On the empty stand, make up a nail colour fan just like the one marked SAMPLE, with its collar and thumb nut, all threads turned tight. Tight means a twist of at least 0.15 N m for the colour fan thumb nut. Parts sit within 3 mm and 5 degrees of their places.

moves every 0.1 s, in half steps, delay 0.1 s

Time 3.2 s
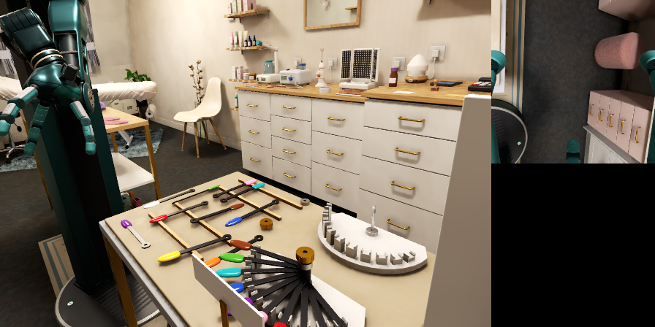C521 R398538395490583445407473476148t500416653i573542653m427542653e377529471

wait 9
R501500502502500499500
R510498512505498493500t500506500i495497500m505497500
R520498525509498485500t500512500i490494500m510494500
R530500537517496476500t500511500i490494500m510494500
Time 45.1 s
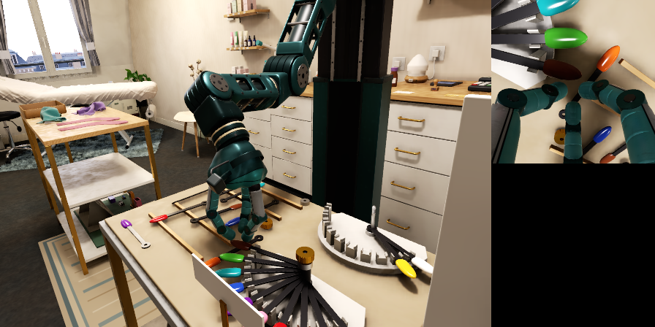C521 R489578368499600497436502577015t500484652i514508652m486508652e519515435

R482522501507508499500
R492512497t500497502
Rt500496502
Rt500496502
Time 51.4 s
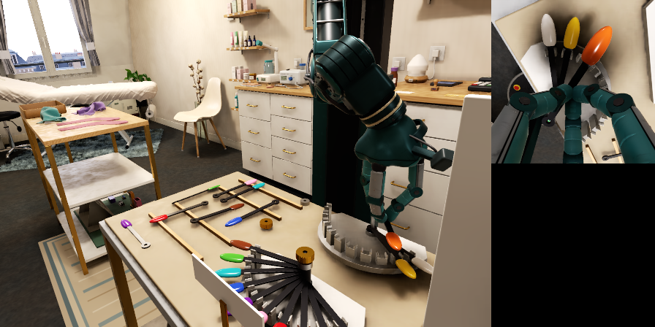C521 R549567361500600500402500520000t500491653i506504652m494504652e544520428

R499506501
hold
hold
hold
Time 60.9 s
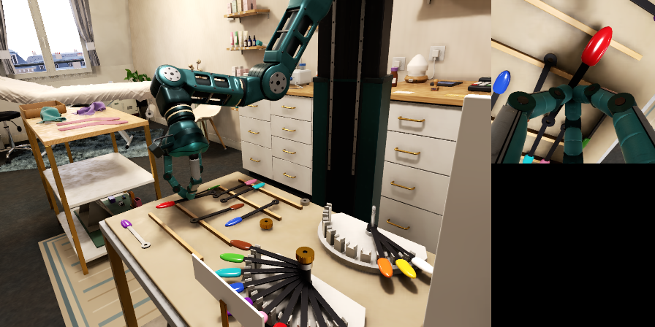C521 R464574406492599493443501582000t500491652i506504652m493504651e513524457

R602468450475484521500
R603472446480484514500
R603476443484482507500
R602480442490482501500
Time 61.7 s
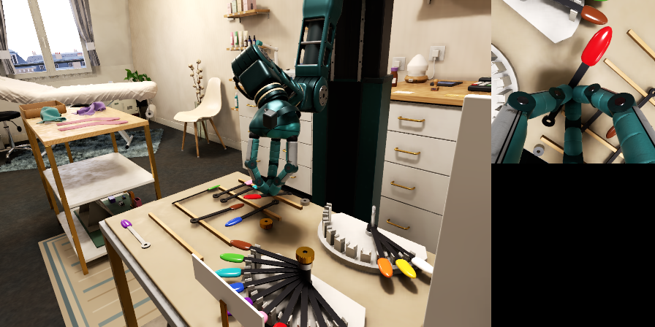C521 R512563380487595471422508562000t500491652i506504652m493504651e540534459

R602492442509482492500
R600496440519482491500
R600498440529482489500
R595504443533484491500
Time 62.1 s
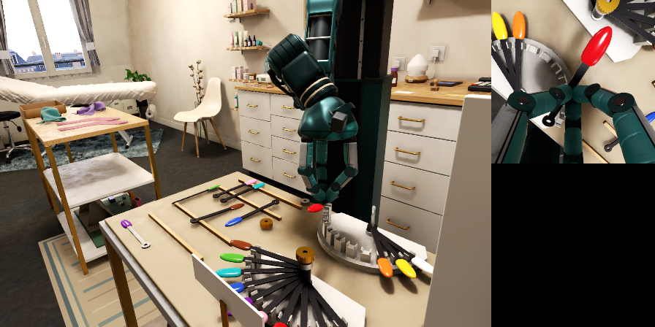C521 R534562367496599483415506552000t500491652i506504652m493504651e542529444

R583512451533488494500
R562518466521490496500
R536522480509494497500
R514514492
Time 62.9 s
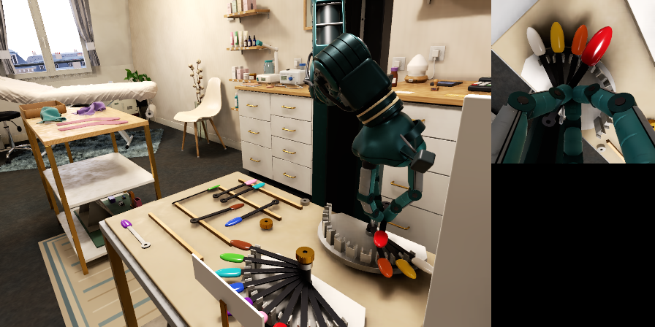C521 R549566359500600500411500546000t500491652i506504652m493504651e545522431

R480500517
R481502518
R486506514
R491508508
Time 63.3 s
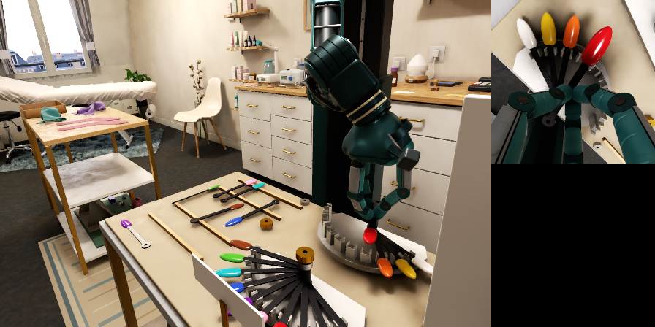C521 R545567362500600500411501546000t500491652i506504652m493504651e544523434

R499508501
hold
hold
hold
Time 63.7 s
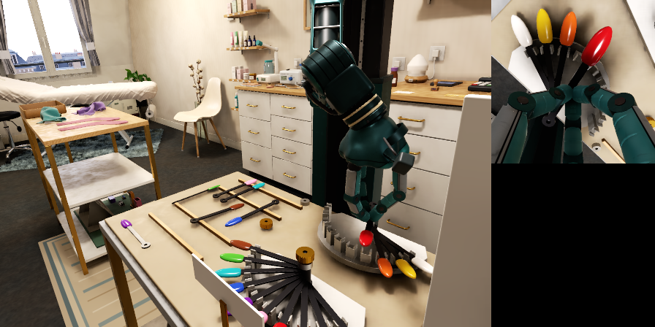C521 R545568363500600500411500546000t500491652i506504652m493504651e544524434

hold
R499502501
R499504501501502501500
hold
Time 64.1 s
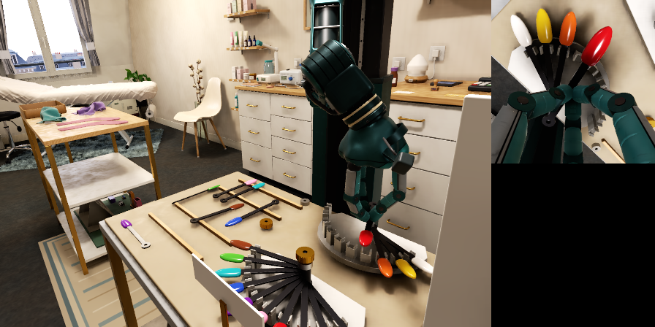C521 R545568363500600500411500547000t500491652i506504652m493504651e544524434

R500504500
R500506500
R501506501
hold
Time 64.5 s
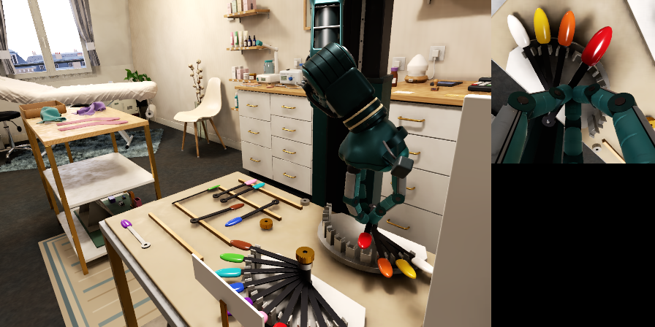C521 R545570363500600501412500547000t500491652i506504652m493504651e544524434

hold
hold
R500516500
R500532500
R500538500
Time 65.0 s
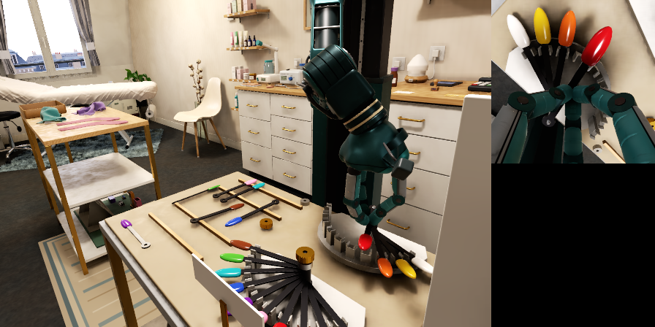C521 R545571363500600501412500547000t500491652i506504652m493504651e544524434

R500534500
R499524501
R500514500
R500506500
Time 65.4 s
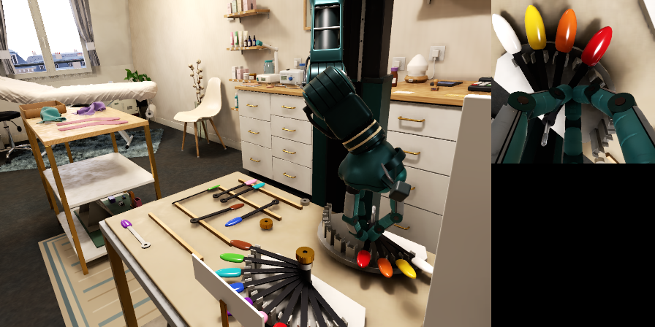C521 R545578363500600501412499547000t500491652i506504652m493504651e544524435

hold
hold
hold
Rt500507496i493496495m507496496
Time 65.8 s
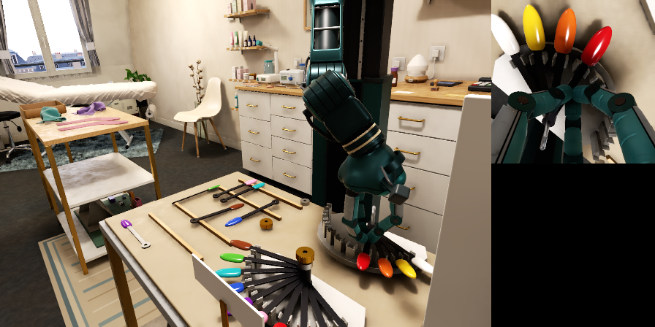C521 R545579363500600501412500547000t500491652i506504652m493504651e544524435

R500498500t500500498i500500498m500500498
Rt500495500i506503501m494503501
Rt500493500i507504501m493504501
Rt500494501
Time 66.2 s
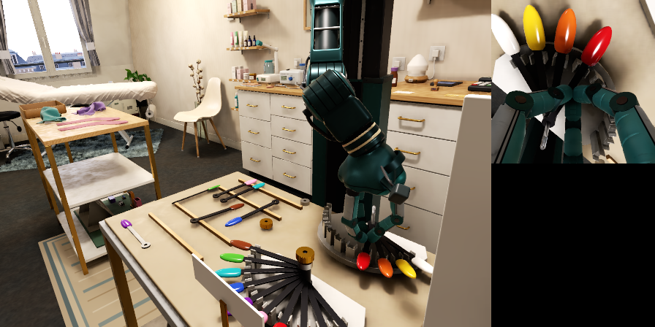C521 R545579363500600501412500547002t500490651i508504651m492505651e544524435

Rm497502501
R500498500
R500496500
R494486500497490500500
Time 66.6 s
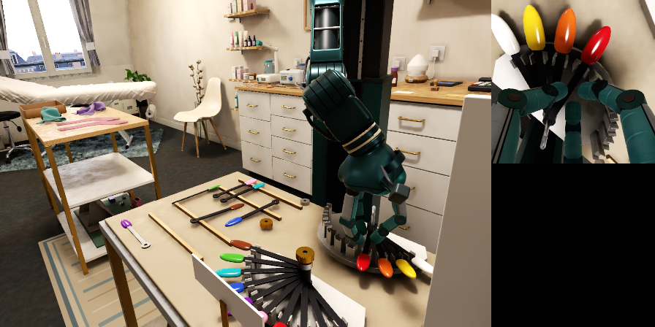C521 R545578363500600501412500547015t500484652i513508652m486508652e544524435

R489474500492476500500
R480472500477462505500
R472478502460452510500
R467484506450446520500
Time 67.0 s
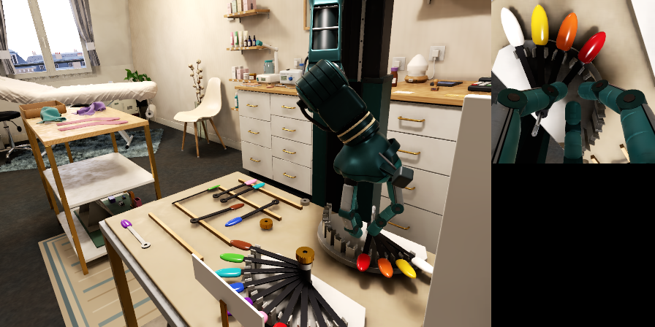C521 R542574362498599487404502527015t500484652i513508652m486508652e543527439

R464488506446444527500
R460492505450442537500
R456494506456442547500
R450494509468442556500
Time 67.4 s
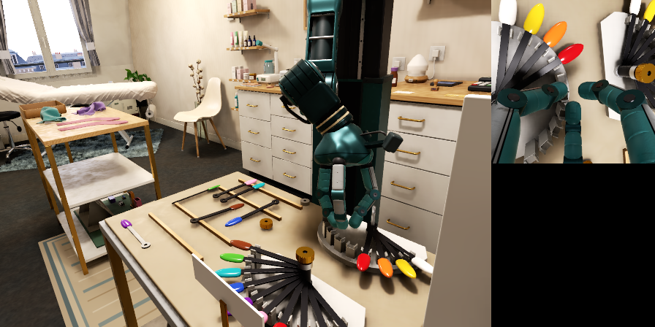C521 R534571363491587452401486491015t500484652i513508652m486508652e543532449

R446494513482442562500
R442494520497444564500
R439494528513446565500
R434496538521446566500
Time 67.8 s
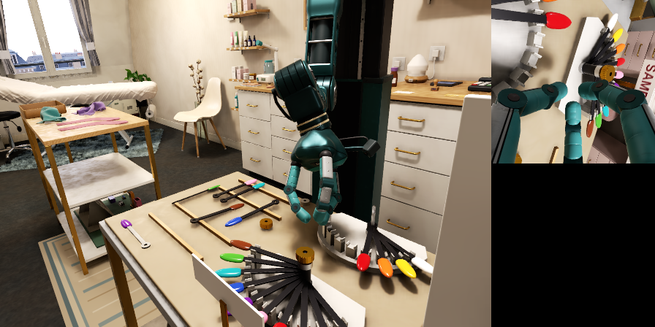C521 R522569365482572434430443457015t500484652i513508652m486508652e544534455

R434498547524448566500
R434500561528448567500
R435500573532448566500
R437500585535452563500
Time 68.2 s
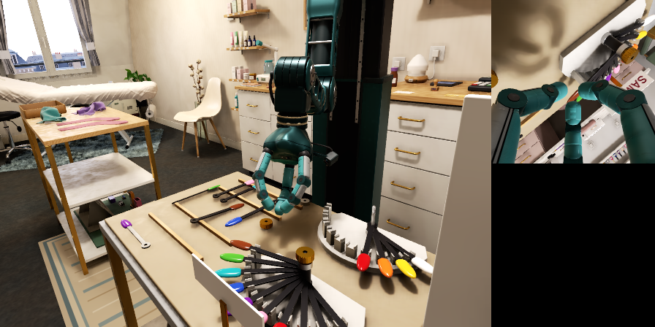C521 R507569376473573437487432428015t500484652i513508652m486508652e545535458

R443504596537454559500
R451506605538458555500
R458506609537462550500
R468508614539468538500
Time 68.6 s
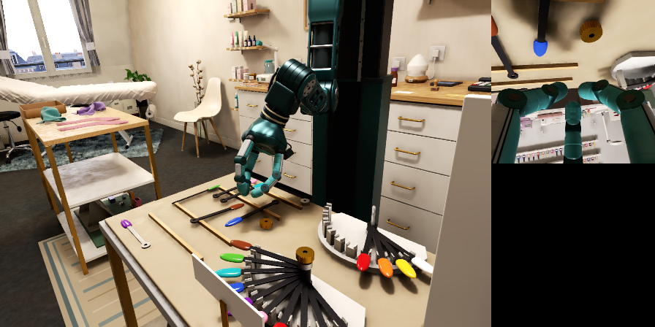C521 R495569397462575446540460417015t500484652i513508652m486508652e550538472

R478510613545474524500
R485512606552480497500
R489514599560490467500
R492516582558496450500
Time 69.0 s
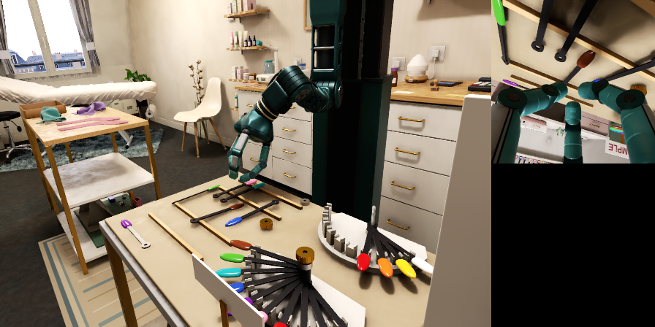C521 R489572426464588469562497422015t500484652i514508652m486508652e555538481

R497518564549498445500
R500522547534500457500
R503526535519500476500
R504520521507500490500
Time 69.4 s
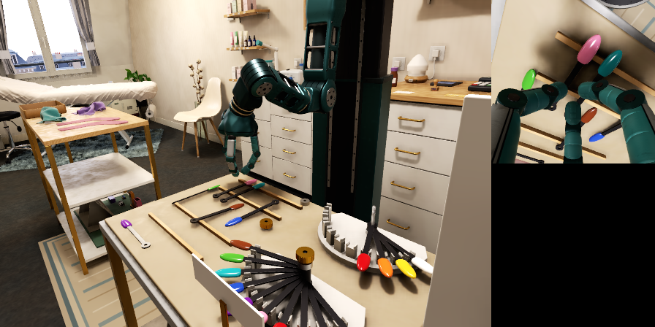C521 R490576439496600496563500422015t500484652i514508652m486508652e547538473

R503508509
hold
hold
hold
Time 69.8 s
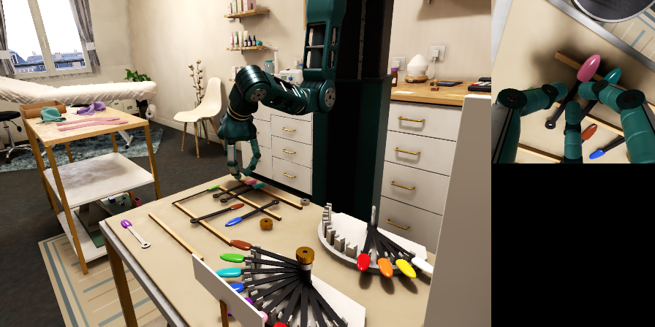C521 R490579442500600500563500422015t500484652i514508652m486508652e547538473

hold
R492508480
R484516463503502500500
R487518469
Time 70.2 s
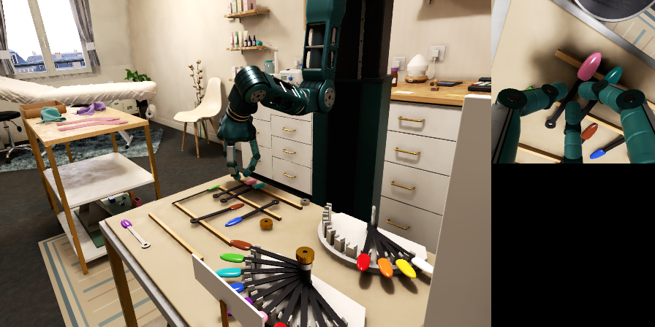C521 R489580439500600500563500422015t500484652i514508652m486508652e544537470

R493516484500500500500
R497514494
R500512500
R500508503
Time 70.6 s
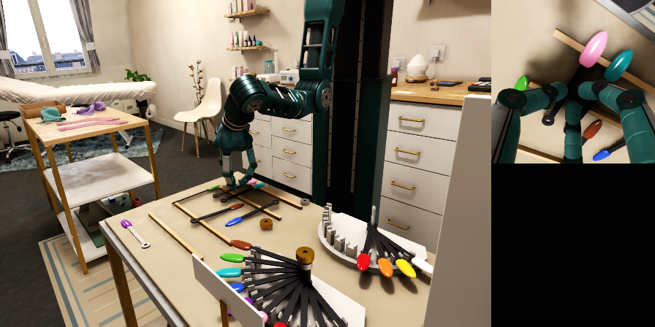C521 R488583436500600501563501422015t500484652i514508652m486508652e543537469

R499506501
hold
hold
hold
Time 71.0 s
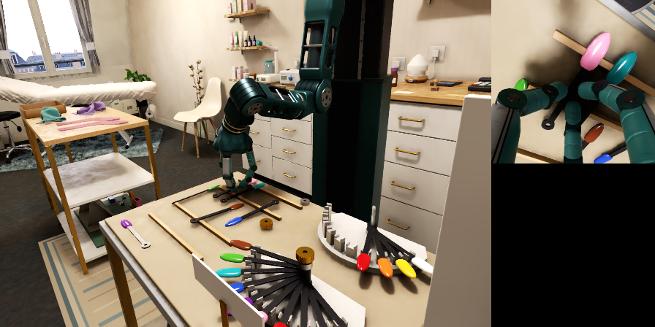C521 R487585436500600501563500422015t500484652i514508652m486508652e543537469

hold
Rt500505500i496498500m504498500
hold
Rt500505500i496498500m504497500
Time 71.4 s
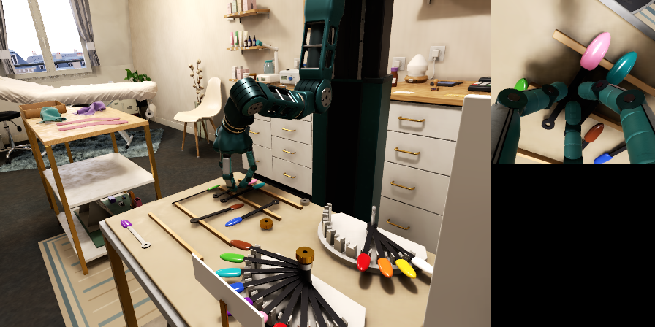C521 R487585436500600501563500422011t500486652i512507652m488507653e543537469

Rt500505500i496498500m505497500
Rt500505500i496498500m505497500
Rt500505500i496497500m505497500
Rt500504500i495497500m500500499
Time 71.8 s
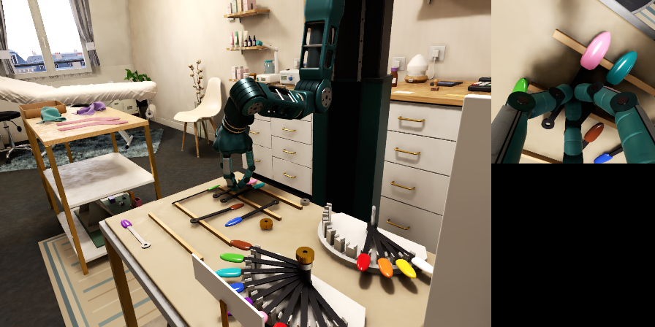C521 R487585436500600501563500422002t500492653i508505653m492505654e543537469

Rt500503498i495497497m506497496
Rt500506496i491495494m510494494
Rt500509494i489493491m513492492
R501500501
R501496501i490494493
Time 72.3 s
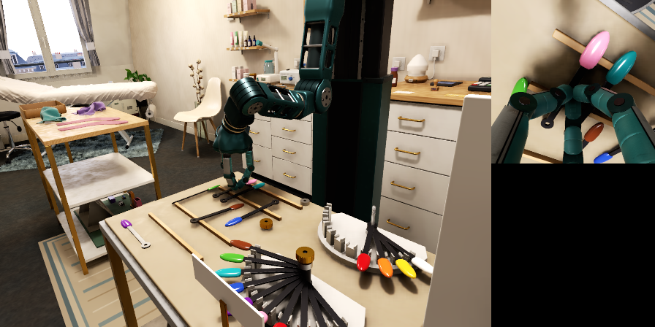C521 R487584436500600501563500422000t500491653i507504653m493504653e543537469

R500488500
R499480499
R499482499
hold
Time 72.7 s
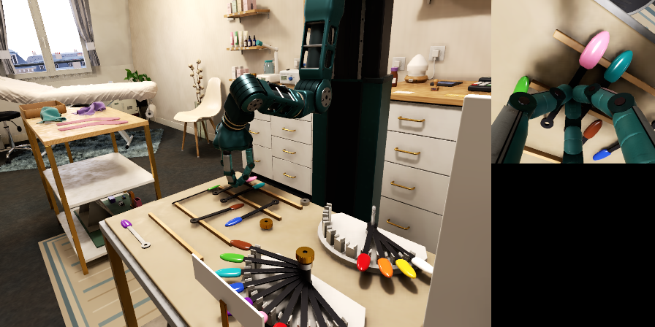C521 R488582436500600501563500422000t500491653i507504652m494504652e543537469

hold
hold
R497480489499500501500
R495462472494500508500
